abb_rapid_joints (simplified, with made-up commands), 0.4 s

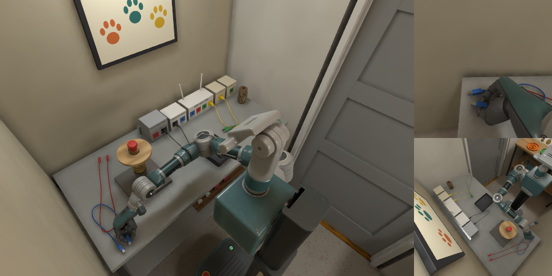R joints 74 -5 -92 87 -105 44 -142, 344 345 15, -40 20 -89, 45 89 0, 1, tips 16 35 124, 16 58 125, 7 44 68, -10 40 59, -21 39 54. Torso joints 613. Base. Camera -103 376 961, 48 -49 -73, -70 -72 2
MoveAbsJ [73.6,-5.2,-92.4,87.3,-105.5,43.9,-141.5], v10, fine, tool0;
g_MoveTo 1.2;
Set_thumb [15.7,34.9,123.6];
Set_index [15.8,58.5,124.8];
Set_middle [6.7,43.8,67.6];
Set_ring [-9.7,39.9,59.3];
Set_little [-21.0,39.1,53.8];
Set_torso [612.8];
Set_base [0.0,0.0,0.0];

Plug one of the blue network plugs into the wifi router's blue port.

MoveAbsJ [77.9,-1.5,-89.8,94.6,-106.4,48.6,-130.4], v150, fine, tool0;
g_MoveTo 0.0;
Set_thumb [17.9,52.2,117.5];
Set_index [18.8,42.5,118.7];
Set_middle [6.7,43.9,63.7];
Set_ring [-9.7,41.4,56.5];
Set_little [-20.7,40.1,52.5];
